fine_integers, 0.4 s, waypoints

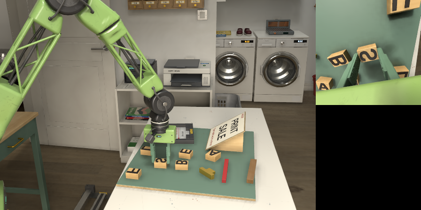R 733 -23 26, 0 -1 -100, -82 57 0, 45. Base. Camera 284 -1084 651, 37 87 -33, 92 -40 -3
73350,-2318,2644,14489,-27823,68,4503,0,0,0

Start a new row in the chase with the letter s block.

73434,-2246,4964,14731,-27696,69,4004,-2,1,1
